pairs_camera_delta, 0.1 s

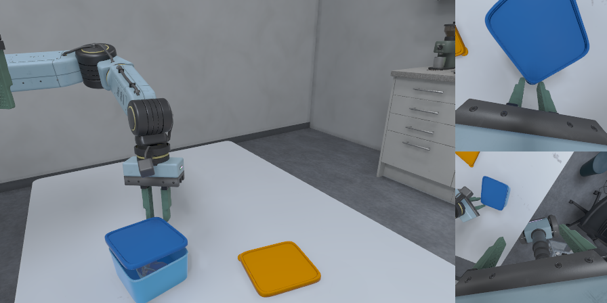R -312 -49 337, 3 93 36, -28 35 -89, 110. L -147 132 626, 2 96 27, -99 -2 13, 25. Camera 425, -3 -93 -36

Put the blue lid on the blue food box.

R: position x=+0 y=+0 z=+0 | L: position x=+1 y=+2 z=+2 rotation rx=-0.2 ry=-0.7 rz=+0.5 grip=-6
